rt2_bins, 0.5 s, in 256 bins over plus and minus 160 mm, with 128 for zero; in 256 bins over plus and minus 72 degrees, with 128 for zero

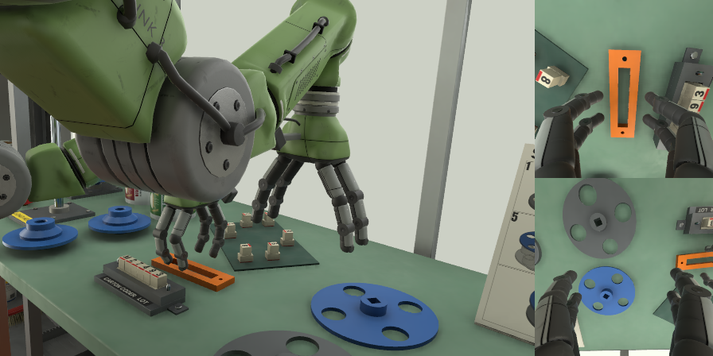R 366 -127 153, 0 0 -100, 0 100 0, 126, tips 18 -74 147, 18 74 147, -18 74 147, -18 -74 147. L 367 111 39, 0 0 -100, -100 -9 0, 58, tips 18 37 147, 18 -37 147, -18 -37 147, -18 37 146. Base. Camera -105 -446 335, 75 63 -21, 65 -76 5

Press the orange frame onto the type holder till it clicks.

0 128 128 128 128 128 128 0 128 128 128 128 128 128 128 128 128 128 128 128 129 129 114 128 128 128 138 128 128 128 128 128 128 128 128 128 128 128 128 128 128 128
